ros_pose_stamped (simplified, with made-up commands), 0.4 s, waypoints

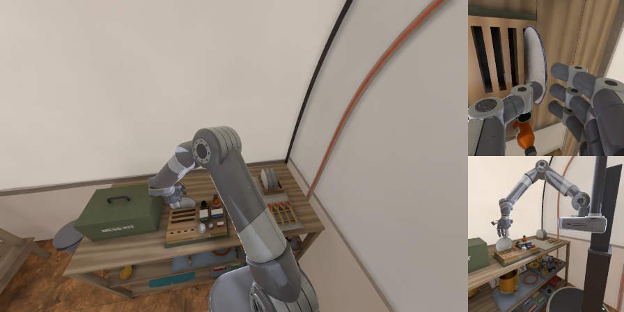R 631 294 195, 43 -9 -90, 90 -8 43, 9, tips 0 -17 175, 30 15 178, 0 15 178, -30 15 178. Base. Camera 22 134 959, 74 -21 -64, -27 -96 0
pose: {position: {x: 0.6314, y: 0.2941, z: 0.1946}, orientation: {x: 0.723, y: 0.654, z: 0.133, w: 0.179}}
gripper: {position: 0.0087}
thumb: {thumb_x: 0.0000, thumb_y: -0.0166, thumb_z: 0.1752}
index: {index_x: 0.0303, index_y: 0.0147, index_z: 0.1777}
middle: {middle_x: 0.0000, middle_y: 0.0154, middle_z: 0.1779}
ring: {ring_x: -0.0303, ring_y: 0.0148, ring_z: 0.1778}
base: {forward: 0.0000, left: 0.0000, turn_left: 0.000}

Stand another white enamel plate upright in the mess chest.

pose: {position: {x: 0.6290, y: 0.2121, z: 0.2341}, orientation: {x: 0.657, y: 0.721, z: 0.138, w: 0.170}}
gripper: {position: 0.0117}
thumb: {thumb_x: 0.0000, thumb_y: -0.0186, thumb_z: 0.1752}
index: {index_x: 0.0303, index_y: 0.0167, index_z: 0.1777}
middle: {middle_x: 0.0000, middle_y: 0.0158, middle_z: 0.1779}
ring: {ring_x: -0.0303, ring_y: 0.0168, ring_z: 0.1778}
base: {forward: -0.0001, left: 0.0000, turn_left: 0.001}
